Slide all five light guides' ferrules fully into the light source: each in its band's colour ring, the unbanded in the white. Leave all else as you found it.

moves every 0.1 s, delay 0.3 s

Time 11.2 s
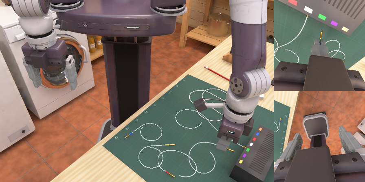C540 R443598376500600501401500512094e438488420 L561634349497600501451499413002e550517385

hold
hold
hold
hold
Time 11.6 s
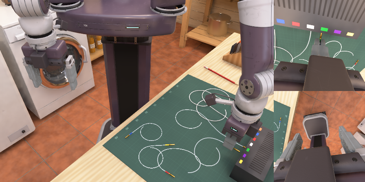C540 R443598375500600501401500512094e438488420 L566635351497600503434500425002e554520385

L502498499
L504497497
L504498497
L503499497
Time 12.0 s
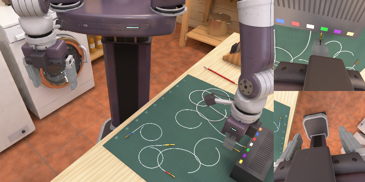C540 R443598376500600501401500512094e438488420 L566635351497600502434500425002e554519385

L502499498
hold
hold
hold
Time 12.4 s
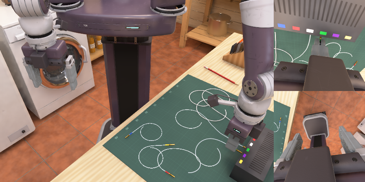C540 R443598376500600501401500512094e438488420 L568635349497600503434500425002e554520385

L502498498
L504498496
L506498495
L507498494
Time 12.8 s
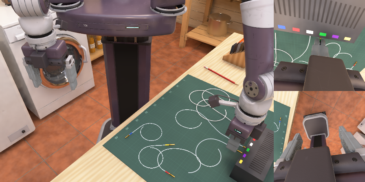C540 R443598376500600501401500512094e438488420 L568635349497600503434500425002e554520385

hold
hold
hold
hold
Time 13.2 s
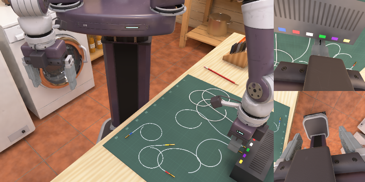C540 R442598376500600501401500512094e438488420 L569635348496600504434500425002e555522384

L501498499
L499499501499500499512
hold
hold
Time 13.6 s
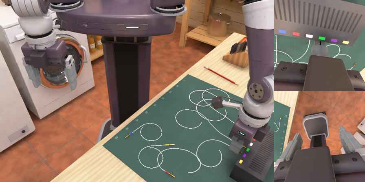C540 R443598376500600501401500512094e438488420 L569635348497600503434500425002e555522384

hold
L498497503
L497493503
L494489503500500500520
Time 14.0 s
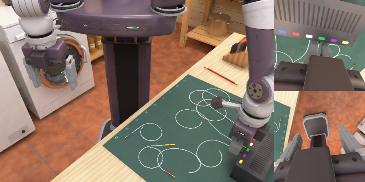C540 R443598375500600501401500512094e438488420 L569635348497600502434500425014e555521384

L482487500
L468489497
L456493491500499500500
L449498488
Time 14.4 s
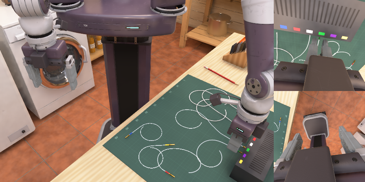C540 R443598376500600501401500512094e438488420 L567632348497600502434500425014e554519385

L447501487500499500500
L446502487
L446501487500499501500
L448502487
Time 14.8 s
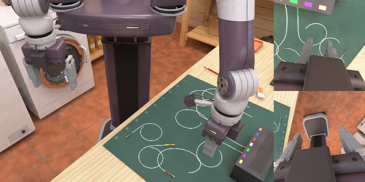C540 R443598375500600501401500512094e438488420 L548631344498600503434501424034e543516383

L455507488499498501500
L464513492
L479514495
L493513498
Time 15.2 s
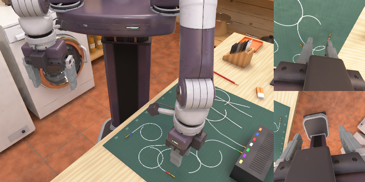C540 R443598376500600501401500512094e438488420 L526632338498600503436501424034e529519380

L500508500
hold
hold
hold
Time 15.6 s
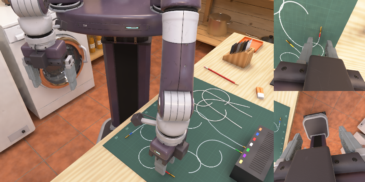C540 R443598375500600501401500512094e438488420 L519638336498600503437501423034e523525378

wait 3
L501498501
hold
L500499501
hold
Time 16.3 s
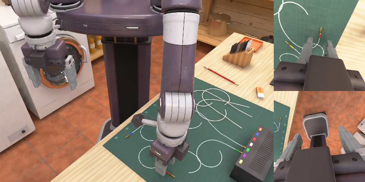C540 R443598375500600501401500512094e438488420 L519638336498600502436500423034e523526378

hold
L500504500500498500487
L500509500500497500500
L501511501500497500500
L501510501500498500500
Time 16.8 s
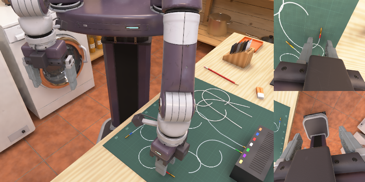C540 R443598376500600501401500512094e438488420 L519638336498600502436500423034e523526378

L500506500
L499504501
hold
hold
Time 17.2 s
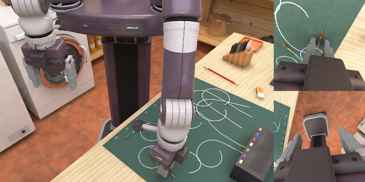C540 R443598375500600501401500512094e438488420 L519643336497600502440500420021e523530377

L500499501500500500479
hold
hold
hold
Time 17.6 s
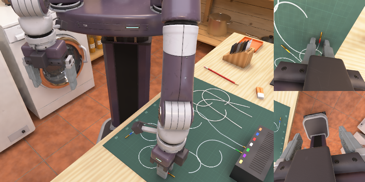C540 R443598376500600501401500512094e438488420 L519644336498600502440500420021e523531377

hold
L500495501
L501489502
L508484505
L517482509
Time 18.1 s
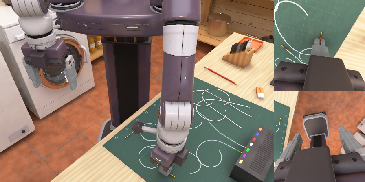C540 R443598376500600501401500512094e438488420 L519644336498600503440501420002e523531377

L527485514500501500500
L535491519
L539495520500501500500
L540497520501502499500
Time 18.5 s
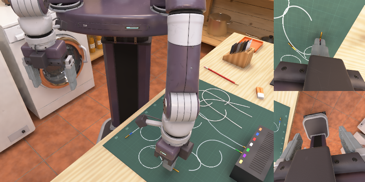C540 R443598375500600501401500512094e438488420 L523638337497600502440500420002e525525378

L540497520501502499500
L540496521
L540495520500501499500
L540496520500502499500
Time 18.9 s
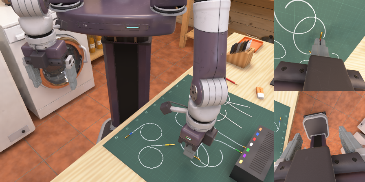C540 R443598376500600501401500512094e438488420 L539635345497600502438500422002e536519381

L540496520
L539497520501502500500
L536498516501502499500
L531500511500502499500
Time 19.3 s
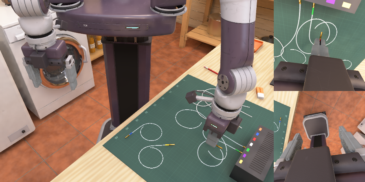C540 R443598376500600501401500512094e438488420 L556634353497600502436499423002e548516386

L521503504
L511505499
hold
L500500500
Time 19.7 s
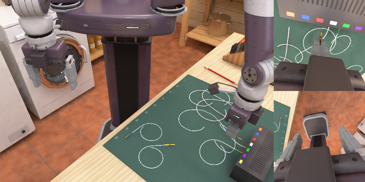C540 R443598376500600501401500512094e438488420 L571634360497600502434500425002e558515390

hold
hold
hold
hold
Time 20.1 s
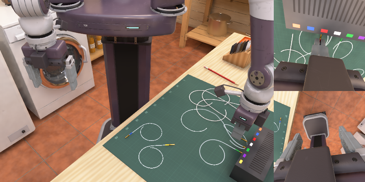C540 R443598375500600501401500512094e438488420 L575635359497600502434500425002e560517390

L498499501
hold
hold
hold
L501498499
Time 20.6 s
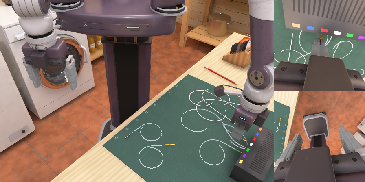C540 R443598375500600501401500512094e438488420 L574635359497600502434500425002e560517389

L503498497
L504499496
L503499497
hold
L501498499
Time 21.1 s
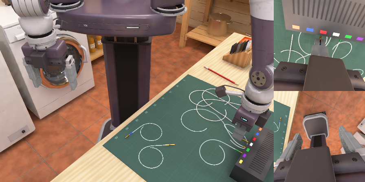C540 R443598376500600501401500512094e438488420 L575635358497600502434500425002e560518389

hold
hold
L502498498
L504498496
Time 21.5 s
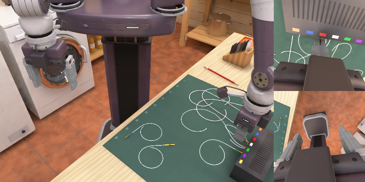C540 R443598376500600501401500512094e438488420 L576635358497600503434500425002e560518389

L506498495
L506498494
L505499495
hold
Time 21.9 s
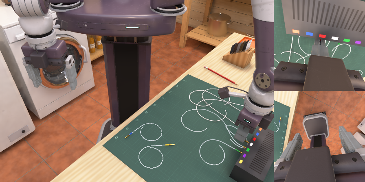C540 R443598376500600501401500512094e438488420 L577635357497600503434500425002e561519389

hold
hold
L501499499
L499499500499500499512
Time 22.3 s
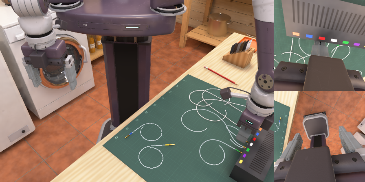C540 R443598376500600501401500512094e438488420 L577635357497600503434500425002e561520389

L499498501
hold
hold
hold
L498494503
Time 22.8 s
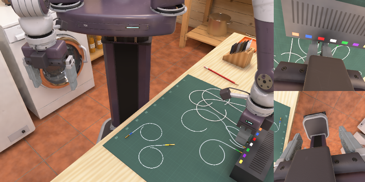C540 R443598375500600501401500512094e438488420 L577635356497600503434500425014e561519389

L495490503500500500520
L484487504500498500500
L471488504500494500500
L460492502499489500500
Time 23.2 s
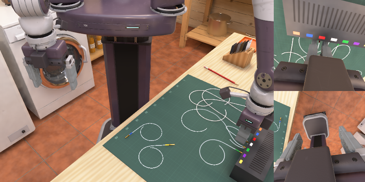C540 R443598376500600501401500512094e438488420 L577634357497600503434500425014e561518389

L453497501500485500500
L450500501500483500500
L450501501500482501500
L450502501500481501500
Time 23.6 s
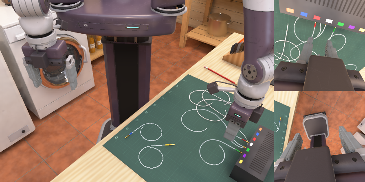C540 R443598376500600501401500512094e438488420 L569630358498600502439500421034e554512389

L450501500500481501500
L450501500500481501500
L451503501500481501500
L458508501499482501500
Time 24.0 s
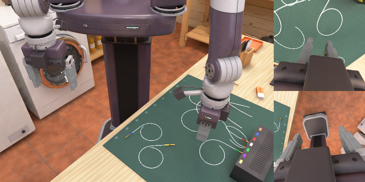C540 R443598375500600501401500512094e438488420 L545631358498600502464501407034e540511387

L468513501499483501500
L483514500500487501500
L494512500500492501500
L499507501
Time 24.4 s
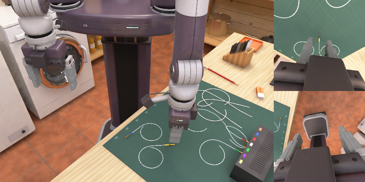C540 R443598376500600501401500512094e438488420 L525633358498600501491500400034e527511386

L500502501
hold
hold
L500504500500500500487
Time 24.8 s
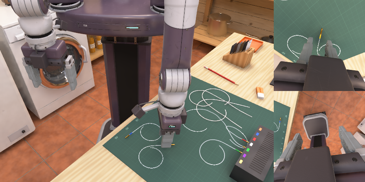C540 R443598375500600501401500512094e438488420 L521638358497600500504500400034e524516384

L499509500
L499510501
L499509501
L500506501
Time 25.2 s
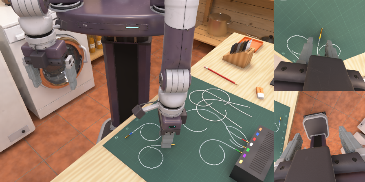C540 R443598376500600501401500512094e438488420 L521639358497600500504500400029e524517384

L500503501
L500501500
hold
hold
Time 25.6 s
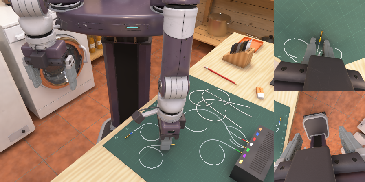C540 R443598375500600501401500512094e438488420 L521643358497600500504501400021e524520382

hold
L500499501500500500479
hold
hold
hold
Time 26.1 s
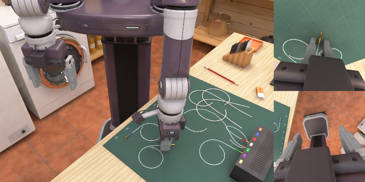C540 R443598376500600501401500512094e438488420 L521644357497600500504500400021e524521382

L500497501
L500492501
L504487500500502500500
L511482497500505500500
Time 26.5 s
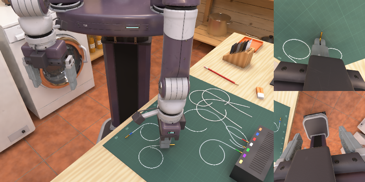C540 R443598376500600501401500512094e438488420 L521644357497600500504501400002e524521382

L521483492500510500500
L532488488500515500500
L538493486500519499500
L540494486500522499500
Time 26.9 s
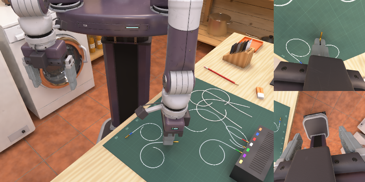C540 R443598376500600501401500512094e438488420 L524638356497600500499500400002e525517383

L540494485500523499500
L539495485500523499500
L537496486500522499500
L533498487499521499500
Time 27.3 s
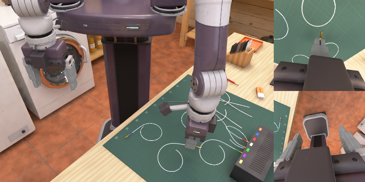C540 R443598375500600501401500512094e438488420 L540635350496600501469500405002e536516383

L524501489499518499500
L514504493500513500500
L506504497500507500500
L501502499
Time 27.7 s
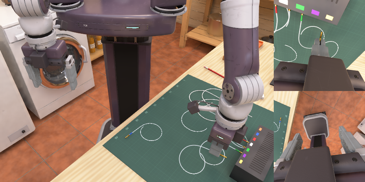C540 R443598376500600501401500512094e438488420 L555634344497600502441500419002e545520383

hold
hold
L501498499
L504497497
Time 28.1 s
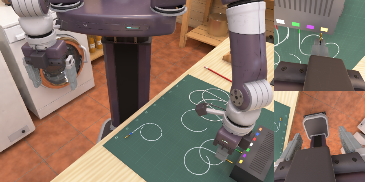C540 R443598375500600501401500512094e438488420 L558636342497600502434500425002e548523382

L505497496
L504499497
hold
L502499498
hold
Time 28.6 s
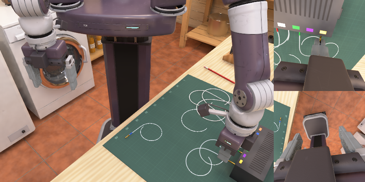C540 R443598375500600501401500512094e438488420 L559635340497600503434500425002e548523382

hold
L502498498
L504498496
L506498495
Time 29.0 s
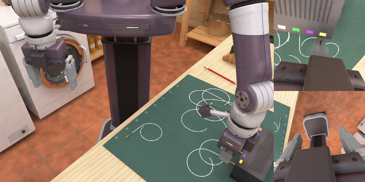C540 R443598376500600501401500512094e438488420 L560635340497600503434500425002e549524381

L506498494
hold
hold
hold
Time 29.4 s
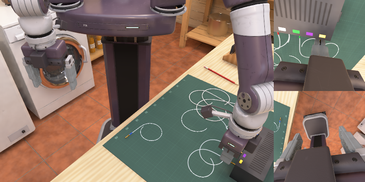C540 R443598376500600501401500512094e438488420 L561635339497600503434500425002e549525381

L501498499
L500498500499500499512
L499498501
hold
L499499502
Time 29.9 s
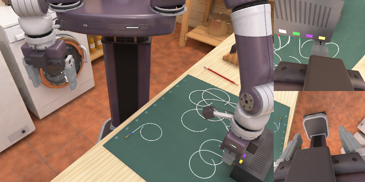C540 R443598376500600501401500512094e438488420 L561635339497600503434500425002e550526381

L499498502
L498494502
L494489504500501500520
L484487510499505500500
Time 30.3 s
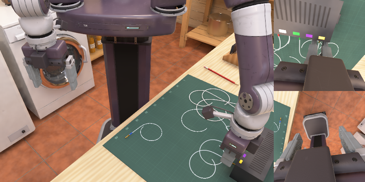C540 R443598375500600501401500512094e438488420 L562635339497600503434500425014e549525381

L472488516499510500500
L460492520500519500500
L453497523500526499500
L451501524500531499500
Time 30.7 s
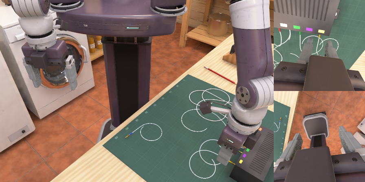C540 R443598375500600501401500512094e438488420 L558632340497600502431500427034e547520382

L451501524500533500500
Re500500500 L451501524500533500500e468490501
L451501525501533500500
L451501525501534500500
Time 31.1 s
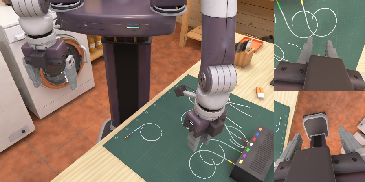C540 R443598376500600501401500512094e438488420 L540630350500600502410500456034e536513385

L451501524501534501500
L451501524501534501500
L453503524501533500500
L459508521500532500500
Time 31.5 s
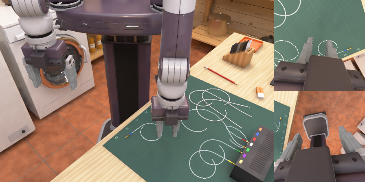C540 R443598376500600501401500512094e438488420 L519631360501600502400501504034e521509386

L468512516500530501500
L482514509501523501500
L494513504501514501500
L499508501500507501500
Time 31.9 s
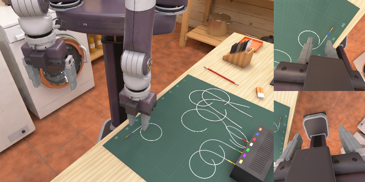C540 R443598376500600501401500512094e438488420 L500633369503600502414502551034e506510390

hold
hold
L500499501500500500500
hold
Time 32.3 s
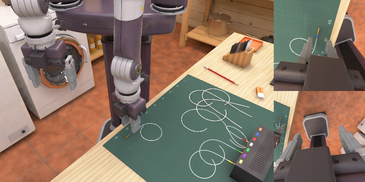C540 R443598375500600501401500512094e438488420 L495638371502600502429500570034e501514390

L501500500500500500487
L503505499
L504509498500501500500
L503511498
